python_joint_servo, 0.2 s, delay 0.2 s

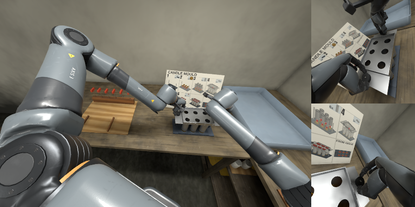R joints 48 31 -50 93 20 -96 84, 650 -118 157, -1 -1 -100, 86 -52 0, 14, tips 15 25 123, 25 66 124, 6 44 65, -13 42 57. L joints 104 65 -126 122 37 -33 93, 560 107 157, -1 -1 -100, -95 31 1, 14, tips 16 -26 123, 25 -67 125, 6 -45 64, -13 -42 57. Torso joints 629. Base. Head 27 45. Camera 123 38 647, 63 32 -70, 46 -89 0
right.servo_j([0.840, 0.544, -0.879, 1.615, 0.341, -1.679, 1.460])
right.gripper.move(0.014)
right.move_thumb(0.015, 0.025, 0.123)
right.move_index(0.025, 0.066, 0.124)
right.move_middle(0.006, 0.044, 0.065)
right.move_ring(-0.013, 0.042, 0.057)
left.servo_j([1.815, 1.134, -2.204, 2.121, 0.646, -0.584, 1.625])
left.gripper.move(0.014)
left.move_thumb(0.016, -0.026, 0.123)
left.move_index(0.025, -0.067, 0.125)
left.move_middle(0.006, -0.045, 0.064)
left.move_ring(-0.013, -0.042, 0.057)
torso.move(0.629)
base.move(0.000, 0.000, 0.000)
head.move(0.473, 0.779)

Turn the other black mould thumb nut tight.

right.servo_j([0.796, 0.771, -0.840, 1.728, 0.702, -1.181, 0.696])
right.gripper.move(0.016)
right.move_thumb(0.015, 0.024, 0.123)
right.move_index(0.025, 0.068, 0.124)
right.move_middle(0.006, 0.045, 0.064)
right.move_ring(-0.014, 0.042, 0.058)
left.servo_j([1.784, 0.934, -2.046, 2.107, 0.948, -1.199, 2.234])
left.gripper.move(0.018)
left.move_thumb(0.016, -0.022, 0.123)
left.move_index(0.025, -0.070, 0.125)
left.move_ring(-0.014, -0.042, 0.057)
torso.move(0.630)
